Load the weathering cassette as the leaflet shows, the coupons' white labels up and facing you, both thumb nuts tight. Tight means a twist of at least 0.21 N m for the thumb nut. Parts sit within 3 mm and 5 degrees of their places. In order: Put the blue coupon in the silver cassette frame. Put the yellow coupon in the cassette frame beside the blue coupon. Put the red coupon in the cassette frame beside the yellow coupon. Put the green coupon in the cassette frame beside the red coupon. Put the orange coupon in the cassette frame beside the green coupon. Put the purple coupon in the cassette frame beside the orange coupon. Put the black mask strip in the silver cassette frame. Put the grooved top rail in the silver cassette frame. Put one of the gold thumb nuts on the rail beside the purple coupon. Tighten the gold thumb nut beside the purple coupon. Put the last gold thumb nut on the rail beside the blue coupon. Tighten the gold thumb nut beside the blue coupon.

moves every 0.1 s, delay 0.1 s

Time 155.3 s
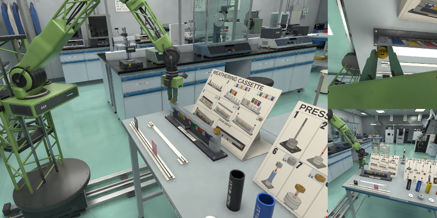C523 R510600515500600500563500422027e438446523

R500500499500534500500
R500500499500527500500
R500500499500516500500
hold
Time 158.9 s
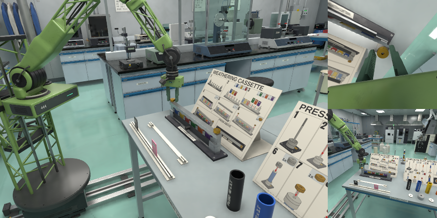C523 R510600515500600500407500536036e438447523

R500500500500461499500
R500500500500461500500
R500500500500462500500
R500500500500466500500
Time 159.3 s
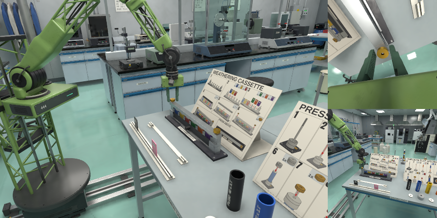C523 R510600515500600500403500476036e438446523

R500500500499473500500
R500500500500485500500
R500500500500495500500
hold
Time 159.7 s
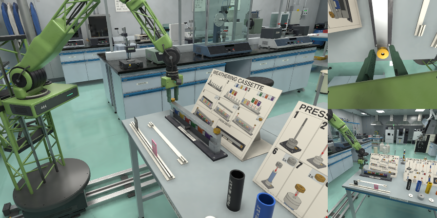C523 R510600515500600500420500440036e438446523

hold
R500500500500500500464
hold
hold
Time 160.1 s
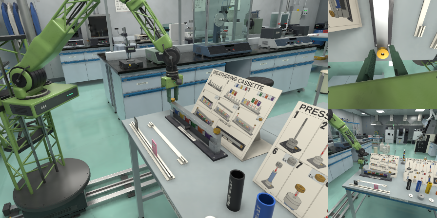C523 R510600514500600500421500439036e438446523

hold
hold
hold
R500500500500502500500
